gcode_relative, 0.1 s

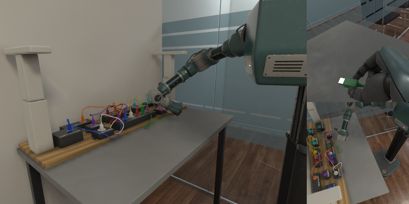R 419 -447 66, 7 -68 -73, -99 -12 2, 5, tips 16 31 125, 16 59 126, 7 43 67, -9 40 59, -21 39 54. Base. Camera 209 668 402, 30 -93 -23, -95 -31 -1

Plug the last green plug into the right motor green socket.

G91 G1 X5.0 Y-3.8 Z10.0 A2.6 B1.2 C2.8 S0.0
M100 (middle) 0.0 0.1 -1.8
M100 (little) -0.3 1.0 -0.7
